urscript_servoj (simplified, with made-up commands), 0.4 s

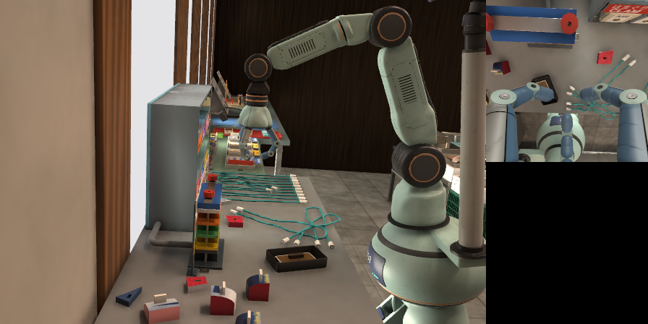R joints 3 6 102 1 63 114, 425 -20 264, 0 1 -100, -46 -89 -1, 44, tips 0 -31 133, 26 15 132, -26 15 133. Torso joints 245. Base. Camera 468 1254 577, -1 -97 -25, -100 0 7
servoj([0.0539, 0.1022, 1.7812, 0.0217, 1.1022, 1.9823])
rq_move(175)
set_thumb([0.000, -0.031, 0.133])
set_index([0.026, 0.015, 0.132])
set_middle([-0.026, 0.015, 0.133])
set_torso([0.245])
set_base([0.000, 0.000, 0.0000])

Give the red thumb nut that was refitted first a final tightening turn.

halt
